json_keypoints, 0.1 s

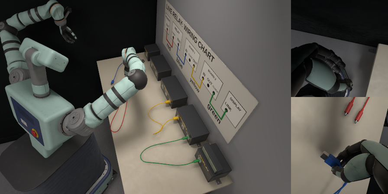R 624 -84 105, 70 31 -64, -69 9 -71, 9, tips 15 42 101, 18 64 105, 4 63 106. L 502 271 271, 27 -59 -76, 28 -71 65, 24, tips 13 -21 105, 18 -58 105, 3 -58 106. Base. Camera -56 -716 926, 51 39 -76, 60 -80 -1
{"right": {"points": [540.1, -121.0, 182.4, 634.5, -85.6, 115.6, 614.0, -83.0, 94.5], "thumb": [15.4, 41.6, 101.0], "index": [18.2, 63.9, 105.3], "middle": [3.5, 63.4, 106.1]}, "left": {"points": [470.2, 342.7, 362.1, 508.2, 256.0, 285.2, 496.0, 287.0, 256.7], "thumb": [12.5, -21.1, 104.5], "index": [18.2, -57.5, 105.1], "middle": [2.9, -57.6, 105.5]}, "base": [0.0, 0.0, 0.000]}

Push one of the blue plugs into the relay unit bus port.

{"right": {"points": [543.5, -138.3, 173.4, 636.3, -91.9, 112.3, 623.9, -91.9, 96.7], "thumb": [16.2, 46.6, 98.6], "index": [17.8, 58.2, 105.4], "middle": [3.6, 63.6, 106.1]}, "left": {"points": [470.2, 342.5, 362.1, 508.2, 255.8, 285.2, 496.0, 286.9, 256.7], "thumb": [12.6, -21.2, 104.5], "middle": [3.0, -58.2, 105.5]}, "base": [0.0, 0.1, 0.000]}
